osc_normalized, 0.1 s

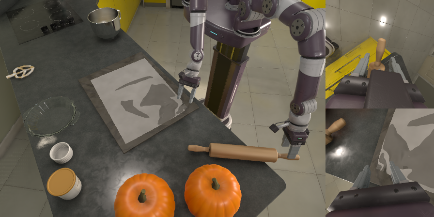R 422 183 79, 47 24 -85, 42 -91 -3, 55. L 264 666 70, 13 29 -95, 66 69 30, 58. Camera 893 683 880, -34 -51 -79, -80 60 -4

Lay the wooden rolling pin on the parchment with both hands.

[-0.024, 0.058, 0.030, -0.032, -0.010, 0.204, -0.18, 0.004, 0.006, -0.031, 0.000, 0.000, 0.000, -0.23]
